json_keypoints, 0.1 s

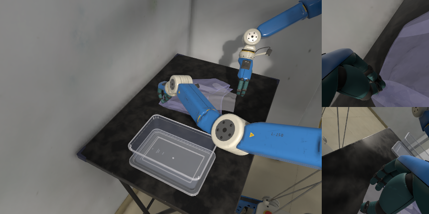R 407 -291 68, 0 0 -100, -9 100 0, 39, tips 15 19 125, 22 75 126, 4 72 126. L 712 -133 14, 13 -7 -99, -86 48 -14, 0, tips 13 -47 122, 22 -47 125, 3 -46 124. Base. Camera 329 604 727, 36 -65 -67, -89 -46 -2
{"right": {"points": [407.9, -290.7, 187.7, 410.1, -320.4, 67.7, 404.7, -261.8, 67.6], "thumb": [14.9, 19.5, 124.6], "index": [21.8, 74.8, 126.1], "middle": [4.3, 71.8, 125.5]}, "left": {"points": [697.1, -124.8, 132.6, 703.8, -128.0, 12.4, 721.1, -137.7, 15.3], "thumb": [13.1, -46.6, 122.1], "index": [21.7, -47.2, 124.6], "middle": [3.3, -46.4, 124.0]}, "base": [0.0, 0.0, 0.000]}

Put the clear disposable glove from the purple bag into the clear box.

{"right": {"points": [421.0, -288.2, 178.5, 424.2, -325.6, 58.7, 417.3, -251.9, 58.4], "thumb": [14.9, 11.9, 123.7], "index": [21.3, 81.6, 125.3], "middle": [4.3, 81.2, 125.2]}, "left": {"points": [697.2, -124.6, 131.4, 703.8, -127.8, 11.2, 721.1, -137.5, 14.1], "thumb": [19.9, -76.9, 104.1], "index": [17.6, -24.8, 111.1], "middle": [5.4, -36.3, 118.2]}, "base": [0.0, -0.1, 0.000]}
